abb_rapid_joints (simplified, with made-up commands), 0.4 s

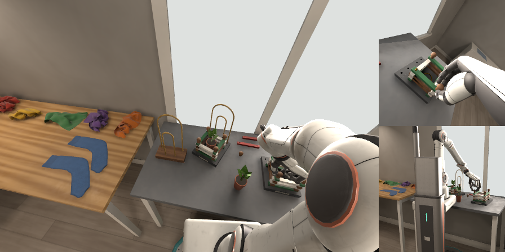R joints 20 -5 140 -67 53 96, 383 -246 145, 0 0 -100, -1 -100 0, 21, tips 22 47 177, 33 88 178, 9 90 178, -14 57 94, -30 55 84. Torso joints 502. Base. Camera 22 159 792, 71 3 -70, 4 -100 0
MoveAbsJ [20.3,-5.5,140.4,-67.2,52.6,95.6], v10, fine, tool0;
g_MoveTo 21.0;
Set_thumb [21.6,46.7,176.7];
Set_index [33.5,88.3,177.5];
Set_middle [9.0,89.7,178.1];
Set_ring [-14.2,56.9,93.8];
Set_little [-30.1,55.5,84.4];
Set_torso [501.9];
Set_base [0.0,0.0,0.0];

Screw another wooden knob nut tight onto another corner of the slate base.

MoveAbsJ [18.4,-0.4,135.1,-65.2,63.2,101.5], v60, fine, tool0;
g_MoveTo 4.5;
Set_thumb [21.4,52.8,176.0];
Set_index [33.6,85.1,177.6];
Set_middle [9.1,87.7,177.1];
Set_ring [-14.2,57.0,93.3];
Set_little [-29.7,55.4,84.3];
Set_base [0.1,0.0,0.0];
